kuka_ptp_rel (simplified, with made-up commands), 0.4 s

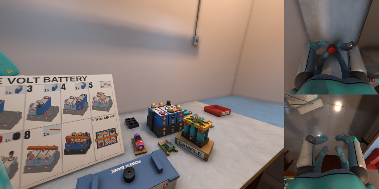R joints 57 89 -30 121 108 -106 113, 350 -378 284, 0 0 -100, 46 -89 1, 31, tips 0 -22 123, 22 0 123, 0 22 123, -23 0 123. L joints 43 121 -108 108 -65 27 -95, 123 653 17, 0 0 -100, 33 -94 0, 26, tips 0 20 123, 20 0 123, 0 -19 123, -20 0 123. Torso joints 438. Base. Head 40 14. Camera 148 60 281, 74 62 -25, 64 -77 0

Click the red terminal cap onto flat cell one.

R: GRIP(30.8)
L: GRIP(13.3)
L: SET_thumb({thumb_x 0.0, thumb_y -6.9, thumb_z -1.2})
L: SET_index({index_x -6.6, index_y 0.0, index_z -0.7})
L: SET_middle({middle_x 0.0, middle_y 6.4, middle_z -1.2})
L: SET_ring({ring_x 5.6, ring_y 0.0, ring_z -0.8})
